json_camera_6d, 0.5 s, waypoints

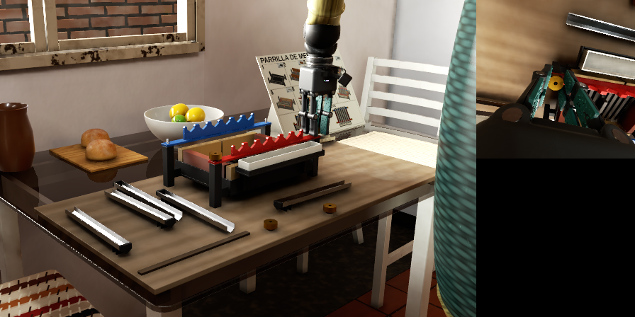R 189 -79 1438, -3 96 29, -80 15 -57, 24. Base. Camera 515, 2 -95 -30
{"arm": {"position": [0.189, -0.079, 1.438], "rotation": [0.594, 0.253, -0.764, -0.804, 0.152, -0.575], "gripper": 0.024}, "base": [0.000, 0.000, 0.000]}

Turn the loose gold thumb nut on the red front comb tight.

{"arm": {"position": [0.189, -0.079, 1.437], "rotation": [0.640, 0.239, -0.731, -0.768, 0.171, -0.617], "gripper": 0.034}, "base": [0.000, 0.000, 0.000]}
